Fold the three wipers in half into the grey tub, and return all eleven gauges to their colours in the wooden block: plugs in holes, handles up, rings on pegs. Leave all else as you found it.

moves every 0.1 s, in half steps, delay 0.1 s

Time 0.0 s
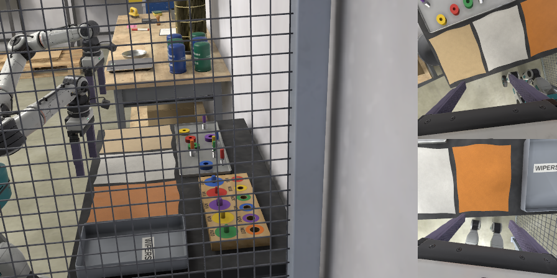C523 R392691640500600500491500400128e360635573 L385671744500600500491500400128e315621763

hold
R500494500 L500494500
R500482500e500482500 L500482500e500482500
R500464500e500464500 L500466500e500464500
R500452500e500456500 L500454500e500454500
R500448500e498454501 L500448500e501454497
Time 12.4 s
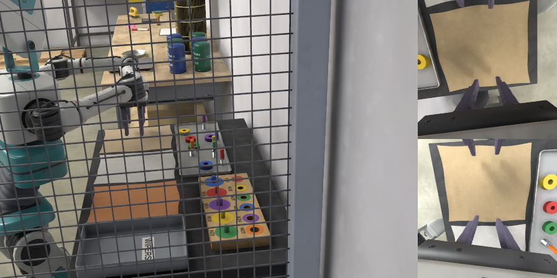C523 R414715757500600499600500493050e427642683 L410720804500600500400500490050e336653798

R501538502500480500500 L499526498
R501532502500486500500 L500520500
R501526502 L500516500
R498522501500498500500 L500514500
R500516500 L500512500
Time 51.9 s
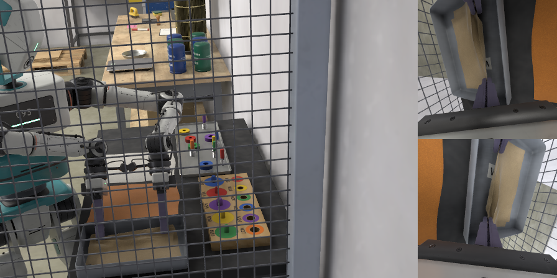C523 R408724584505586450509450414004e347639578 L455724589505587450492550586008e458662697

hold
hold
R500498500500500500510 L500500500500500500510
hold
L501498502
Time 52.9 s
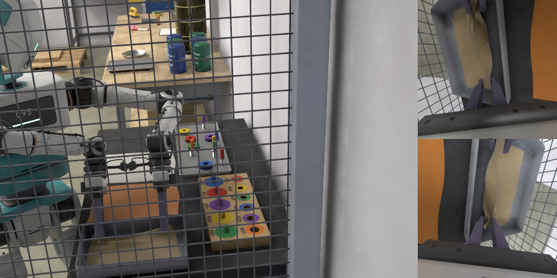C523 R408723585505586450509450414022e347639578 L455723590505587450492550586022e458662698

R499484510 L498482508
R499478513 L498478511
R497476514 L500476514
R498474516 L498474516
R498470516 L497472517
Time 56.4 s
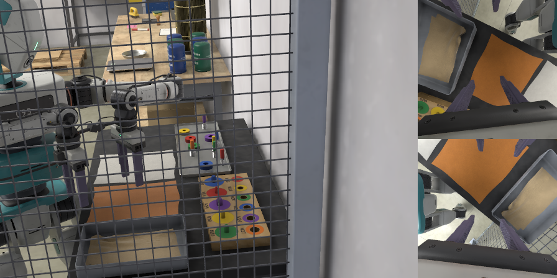C523 R392700601500600500561500421075e328635561 L429700629500600500439500579074e459648697

B500500513
L500500500 B500500523
R501500502 B500500533
L501500502 B500500541
L501500502500498500500 B500500549
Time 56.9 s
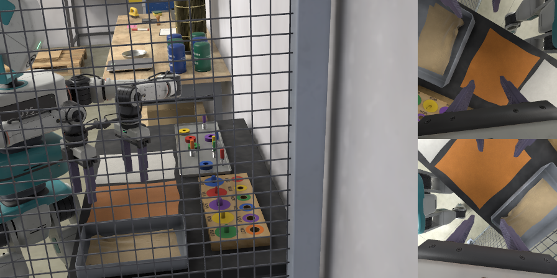C523 R398700608500600500568501427075e339635562 L432700640500600500431500573074e456648710

B500500556
R501500502 B500500563
L501500502 B500500568
R501500502500498500500 B500500573
B500500576
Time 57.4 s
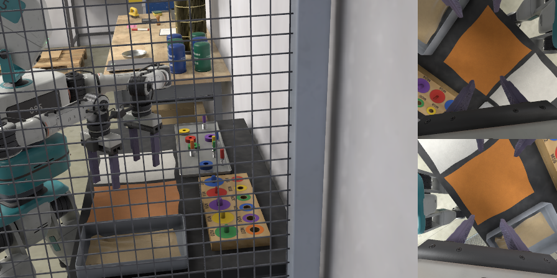C523 R411700626499600500583501444075e360635567 L437700664500600500417500555074e446648734

B500500578
B500500579
B500500580
B500500579
B500500576
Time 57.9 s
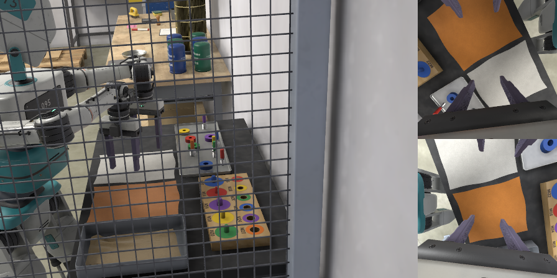C523 R421700656499600500597501475075e395635586 L433700701500600500403500525074e416648773

B500500572
B500500568
B500500562
B500500556
B500500549
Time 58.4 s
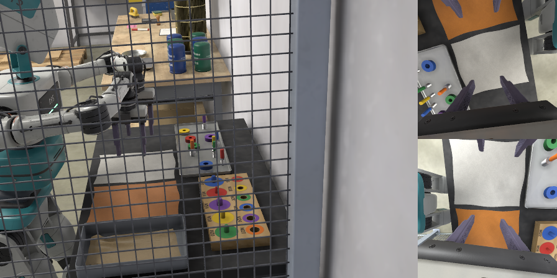C523 R422700679499600500600501498075e412635603 L424700725500600500400500502074e393648789

R501500497 B500500540
B500500531
L501500497 B500500523
B500500514
R499500498500502500500
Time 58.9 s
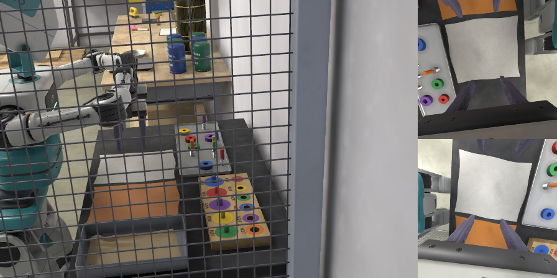C523 R420700691500600500599501511075e421635616 L416700737500600500401500489074e375648798

L502500499
hold
L500500500
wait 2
R500504500 L500504500
R500510500 L500510500
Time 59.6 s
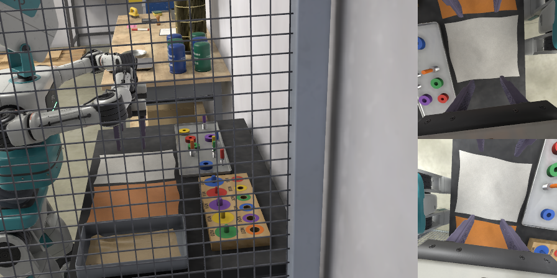C523 R420700691500600500600500510075e421635616 L416700737500600500401500489074e375648798

R500520500 L502520499
R500530500 L502530499
R502540499 L502540499
R502546499 L502546499
R501548497 L502548499
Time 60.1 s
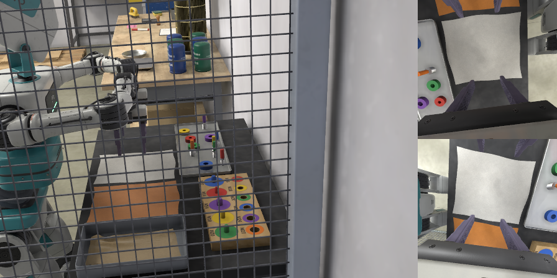C523 R420707691500600500599500510075e422639616 L416707737500600500401500489074e375651798

R502548499 L502548499500502500500
R500546500 L501546497
R500544500 L501544497
R502540499 L500538500
R500534500502500499500e501510497 L502532499
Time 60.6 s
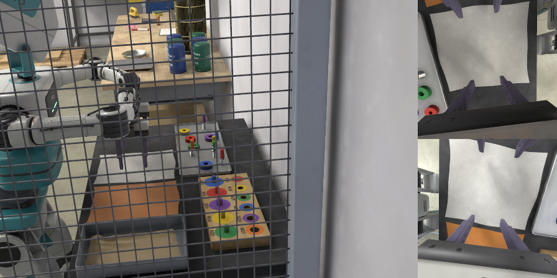C523 R421720690499600499599501510075e422646616 L417720736499600500401499490074e374656798

R500526500 L500526500
R500520500 L500522500
R500518500 L500518500
R500514500 L500512500
R500508500 L500508500
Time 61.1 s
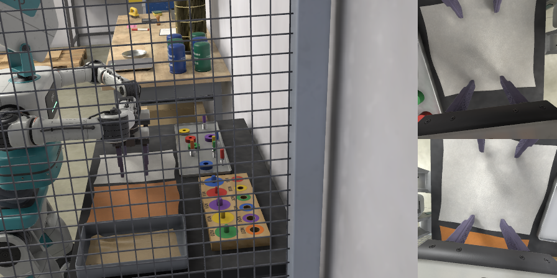C523 R421727690500600500599500510075e422649616 L417727736500600500401500490074e374659798

R500504500 L500506500
R500504500 L500506500
R500506500 L500506500
R500506500 L500506500
R500506500 L501506502
